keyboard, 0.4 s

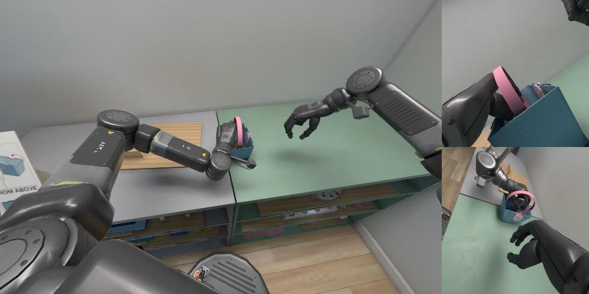R 271 368 403, 0 100 0, -94 0 35, 22, tips 15 28 125, 24 65 125, 6 65 125, -10 40 66, -21 39 60. L 48 420 480, 19 63 75, -12 77 -62, 14, tips 15 -32 124, 24 -61 126, 6 -60 125, -10 -42 56, -22 -42 51. Base. Head 22 44. Camera 510, -1 73 69, 100 2 0

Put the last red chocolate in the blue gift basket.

R> x1 L> d10 f18 s1 k7 e9 j16 x14
